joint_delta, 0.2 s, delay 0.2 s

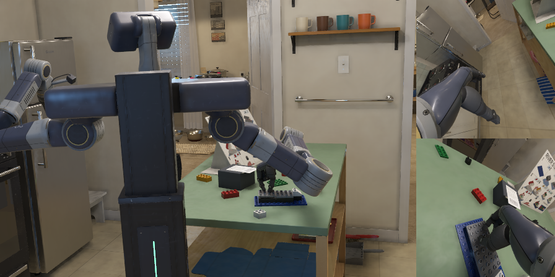R joints 93 56 -83 96 81 -71 -41, 424 -368 852, -1 1 -100, 80 60 -1, 7, tips 15 30 124, 16 59 125, 7 45 62, -10 43 56, -22 42 51. L joints 84 89 -48 105 87 -96 19, 413 378 1136, 0 0 -100, -100 0 0, 96, tips 15 12 123, 21 -106 124, 4 -106 125, -13 -107 122, -28 -104 102. Torso joints 549. Base. Camera -1358 -135 1426, 98 -1 -20, -2 -100 -5

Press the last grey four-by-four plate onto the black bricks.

R501500487489502513490493t502517494i503484493m500500500r500500500l501500501 L498501499499499500501500 B500500500
